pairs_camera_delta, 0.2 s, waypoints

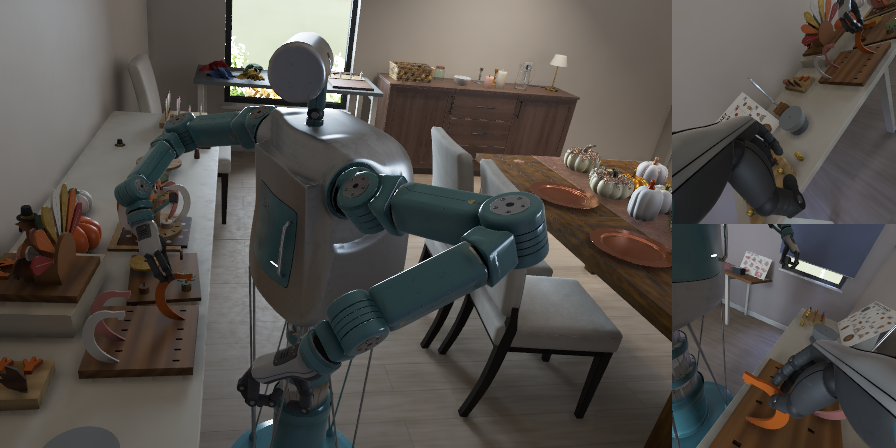R -419 123 1347, 28 83 48, 16 45 -88, 13, tips 15 33 125, 24 61 126, 7 61 125. L -94 285 828, -11 89 44, 99 13 -4, 20, tips 17 -22 106, 17 -71 108, 6 -44 74. Base. Camera 907, 11 -89 -43

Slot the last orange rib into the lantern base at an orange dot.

R: position x=-1 y=+6 z=+3 grip=+1 thumb thumb_x=+0 thumb_y=+0 thumb_z=+0 index index_x=+0 index_y=+0 index_z=+0 middle middle_x=+0 middle_y=+0 middle_z=+0 | L: position x=+0 y=+0 z=+0 rotation rx=+0.0 ry=+0.0 rz=-0.1 grip=-1 thumb thumb_x=+0 thumb_y=+1 thumb_z=+0 middle middle_x=+0 middle_y=+0 middle_z=-1
